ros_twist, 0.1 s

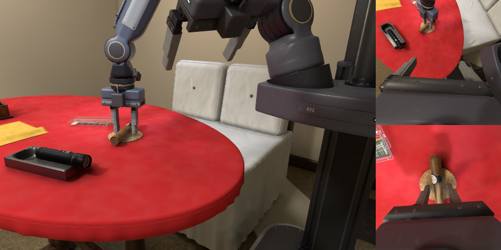R 356 -526 24, 0 -1 -100, -49 87 0, 44. L 429 -215 246, -34 -57 -75, -91 40 10, 110. Camera 786 37 267, -75 -58 -32, -62 79 2

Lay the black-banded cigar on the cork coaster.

right_twist: {linear: {x: 0.001, y: 0.003, z: 0.145}, angular: {x: 0.00, y: 0.00, z: 0.00}}
right_gripper: {position: 0.058}
left_twist: {linear: {x: 0.000, y: 0.000, z: 0.000}, angular: {x: 0.00, y: 0.00, z: 0.00}}
left_gripper: {position: 0.110}
